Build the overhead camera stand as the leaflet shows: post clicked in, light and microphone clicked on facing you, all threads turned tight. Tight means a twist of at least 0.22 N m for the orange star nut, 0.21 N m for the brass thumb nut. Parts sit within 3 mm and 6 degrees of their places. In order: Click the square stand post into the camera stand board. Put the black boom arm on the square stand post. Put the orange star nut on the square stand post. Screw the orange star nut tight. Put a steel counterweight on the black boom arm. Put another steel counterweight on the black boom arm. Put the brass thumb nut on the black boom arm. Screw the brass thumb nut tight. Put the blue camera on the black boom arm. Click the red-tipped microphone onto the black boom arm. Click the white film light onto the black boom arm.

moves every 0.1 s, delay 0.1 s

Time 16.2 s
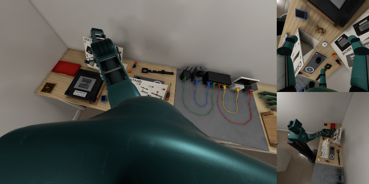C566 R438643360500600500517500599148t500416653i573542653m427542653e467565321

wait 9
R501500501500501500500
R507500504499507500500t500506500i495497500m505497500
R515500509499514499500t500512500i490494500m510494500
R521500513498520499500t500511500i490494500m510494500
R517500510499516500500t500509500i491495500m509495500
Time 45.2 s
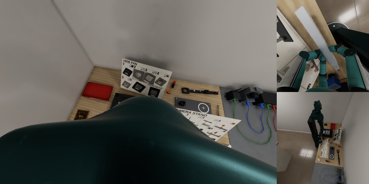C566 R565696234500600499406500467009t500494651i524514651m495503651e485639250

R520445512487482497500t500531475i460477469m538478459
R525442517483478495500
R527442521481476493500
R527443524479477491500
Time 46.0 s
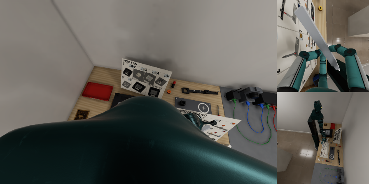C566 R585650249533584458438486423009t500494651i524514651m495503651e505641244

R519456539475475489500
R516466542473474492500
R513477542470474495500
R511489540468475498500
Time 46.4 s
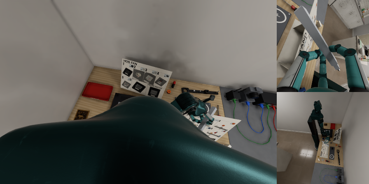C566 R593632265561559448465461415009t500494651i523514651m495503651e515640252

R508499538467477501500
R507506535466478502500
R505511533465479503500
R504516531465480503500
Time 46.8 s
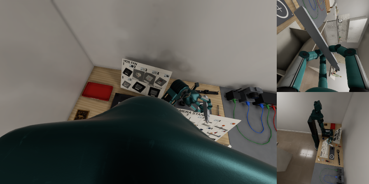C566 R597632280578534448491423436009t500494651i523514651m495503651e517639259

R503520530465481503500
R503523528464481504500
R503526527464482504500
R502529525465482504500
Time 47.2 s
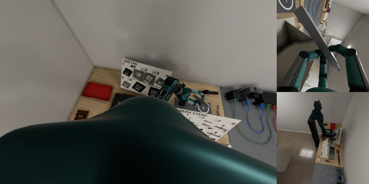C566 R599640293590513459507402483009t500494651i523514651m495503651e515638262

R501531524465482503500
R501532521468484503500
R501532518472486502500
R500529513479489502500
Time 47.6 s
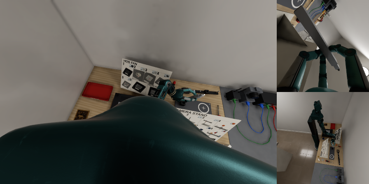C566 R600652303598502478509406533009t500494651i523514651m495503651e514638263

R500526507487493501500
R500518503494497501500
R500509501
hold
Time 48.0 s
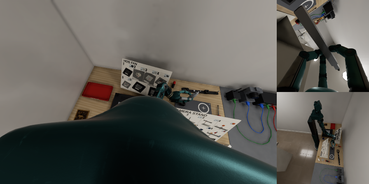C566 R600662306599500487506414550009t500494651i524514651m495503651e514638265

hold
hold
R500500500
R500502500
R500503500
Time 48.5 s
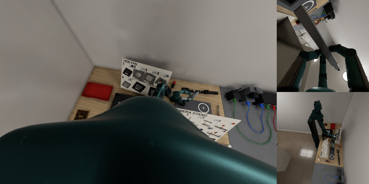C566 R600662306599500487507413550009t500494651i524514651m495503651e514638265

R500504500
R500504500501500499500
R500504500
R500504500
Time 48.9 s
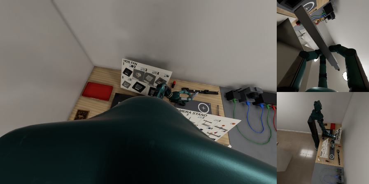C566 R601664306599500487506413549009t500494651i524514651m495503651e514638265

R500505500
R500505499
R500505500
R500506500
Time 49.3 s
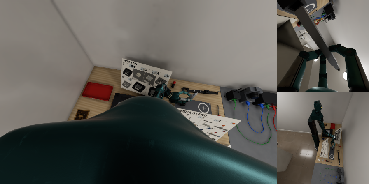C566 R601666306599499487506413549009t500494651i524514651m495503651e514638265

R500506500
R500505500
R500505500
R499506500
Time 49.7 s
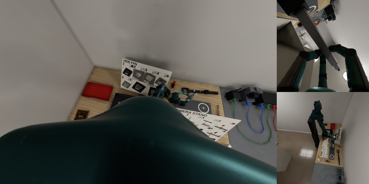C566 R601668306599499487506413549009t500494651i523514651m495503651e515637266

R499507500
R500500500
hold
hold
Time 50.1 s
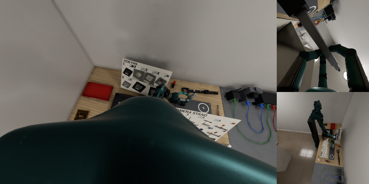C566 R601668307599499487506413549009t500494651i524514651m495503651e515637267

hold
hold
R499500500
hold
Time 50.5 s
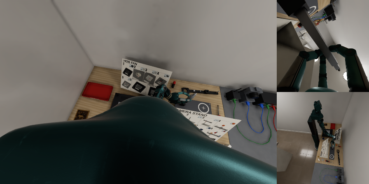C566 R601668306599499487506413549009t500494651i524514651m495503651e515637266

R500503501
R500505500
R500507500
R500500500500500500500
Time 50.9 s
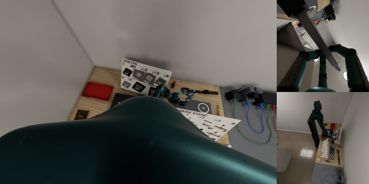C566 R601669307599499487505413548009t500495651i524514651m495503651e515637267

R501496501500500500500
hold
hold
hold
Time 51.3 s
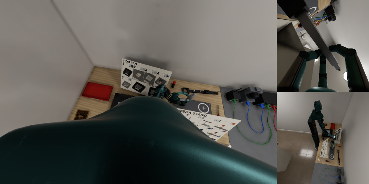C566 R600669306599500486506413549009t500494651i524514651m495503651e514637266

hold
hold
R500500500500500500500
R500502500
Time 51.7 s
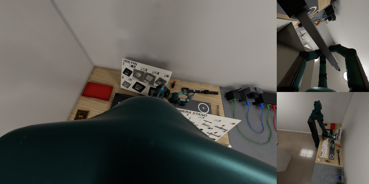C566 R600669306599499486506413549009t500494651i524514651m495503651e515637266

R499504500
R499506500500499501500
R499507500
R499508500
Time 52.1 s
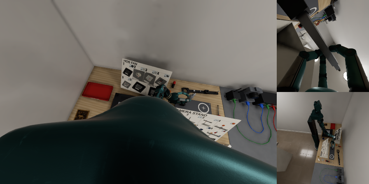C566 R601670307599500487506413549009t500494651i524514651m495503651e515637267

R499508500
R499508500500499501500
R499507500
R499508500500499501500
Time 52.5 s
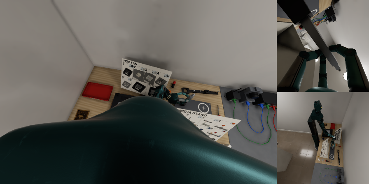C566 R600672307599500487506413548009t500495651i524514651m495503651e515637267

R498508500
R498508501500499501500
R498508501
R498508501
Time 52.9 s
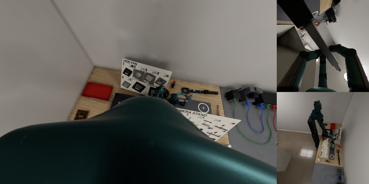C566 R600674307599500487506413548009t500495651i524514651m495503651e515637268

R498506500
R500500501500500500500
R499500500500499501500
R499500501
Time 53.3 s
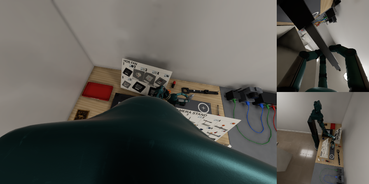C566 R601675307599500486506413548009t500495651i524514651m495503651e516636269

hold
hold
hold
hold
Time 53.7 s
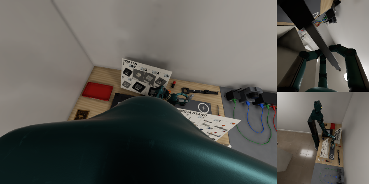C566 R600675307599500487507413548009t500495651i524514651m495503651e515637268

R498501501
hold
R498502500
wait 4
R499503500
hold
R499502500
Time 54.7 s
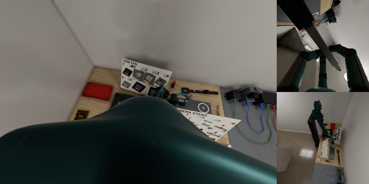C566 R601675307599500487506412548009t500495651i524514651m495503651e516637268

hold
R499501500
R498500500
hold
R499501500
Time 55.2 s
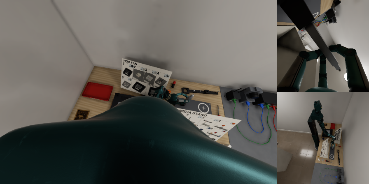C566 R600675307599500487507413548009t500495651i524514651m495503651e515637268

R499502500
R499502500
R499503500
R498502501
R499501501
R500501500
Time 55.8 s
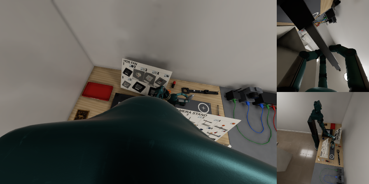C566 R600675307599500487506412548009t500495651i524514651m495503651e516637268

hold
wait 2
R499502501
R500501501
R499500500
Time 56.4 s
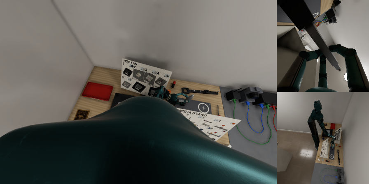C566 R601675307599500487506413548009t500495651i524514651m495503651e516637268

hold
R499501500
R500501500
R500502500
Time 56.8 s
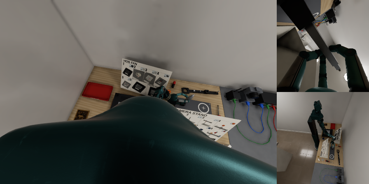C566 R601675306599500487507413548009t500495651i524514651m495503651e515637268

hold
R499502500500499500500
R500501500501498500500
hold
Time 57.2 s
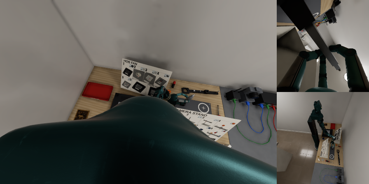C566 R601676307599500488506412548009t500495651i524514651m495503651e516637268

R499501500501498500500t500530476
R499500501
R499499501
R499500501
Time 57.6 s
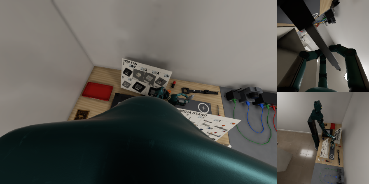C566 R601676306599500489505412547009t500495651i524514651m495503651e515637266

R499501500500499500500
R500501500
R500502500
hold
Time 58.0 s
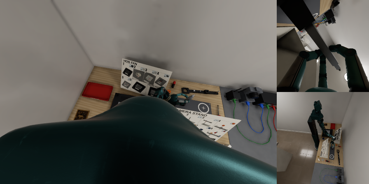C566 R601676306599500489505412547009t500495651i524514651m495503651e515637266

R499502501
R498501502
R500500501
hold
R500501501
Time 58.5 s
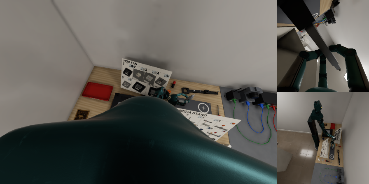C566 R601676306599500489505412547009t500495651i524514651m495503651e515637266

hold
R500502501
R500501501
R500500502
R501500501
hold
R500501501
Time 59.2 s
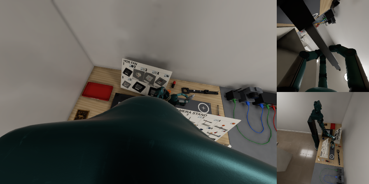C566 R601676306599500489505412547009t500495651i524514651m495503651e515637266

R500502501
hold
R501501501
R500500501
R499500500
hold
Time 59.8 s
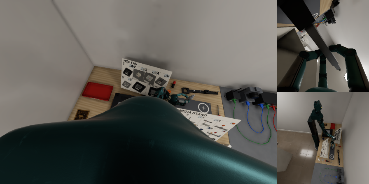C566 R601676306599500490505412547009t500495651i524514651m495503651e515637266

R500501500
R499502500
hold
R499500500
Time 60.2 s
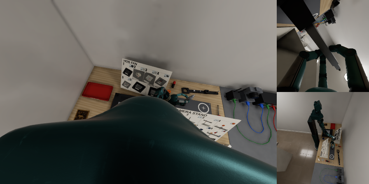C566 R601676306599500490505412547009t500495651i524514651m495503651e515637266

hold
R499501500
hold
R500502500
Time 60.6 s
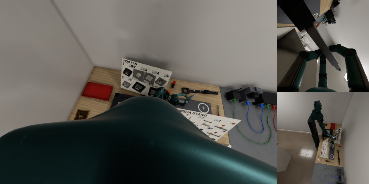C566 R601676306599500490505412547009t500495651i524514651m495503651e515637266

R500502500
hold
R500502500500499501500
R500502500501498501500
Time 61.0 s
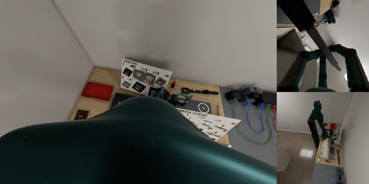C566 R601676306599500490505412547009t500495651i524514651m495503651e515637266

hold
R500501500501499500500
R500501500501499500500
hold
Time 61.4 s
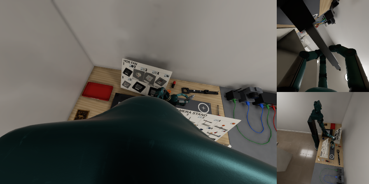C566 R601676306600501491505411546009t500495651i524514651m495503651e515638265

R499499500
hold
hold
R500498501
